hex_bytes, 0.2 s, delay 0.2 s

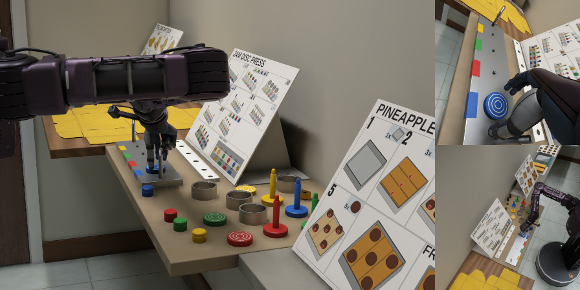R -138 415 1337, 0 100 0, 22 0 97, 61, tips 12 2 104, 20 76 105, 5 76 105, -8 35 50, -18 33 45. Base. Camera 463, 0 27 96, 100 -1 0

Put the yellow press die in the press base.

60D7637EE8078029B93EB8008008008008008008008008008017F6813800800800800800800
